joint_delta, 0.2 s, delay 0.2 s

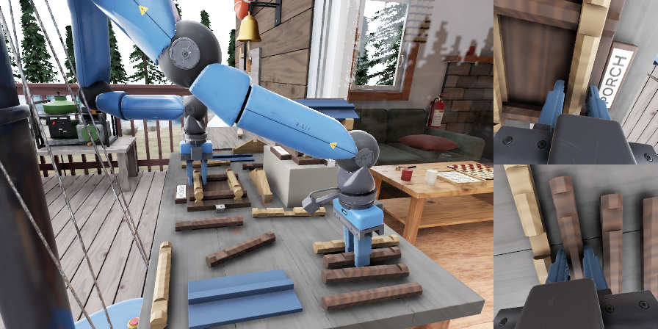R joints 9 37 32 2 -59 -10, 640 -299 18, 17 0 -98, 0 -100 0, 23. L joints -23 -12 104 0 -92 -67, 336 105 45, 0 0 -100, -100 0 0, 32. Torso joints 794. Base. Camera 314 -715 362, 20 93 -31, 98 -21 2

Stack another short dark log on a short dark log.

R500487537500476501477 L500499512500490500504 B500500500
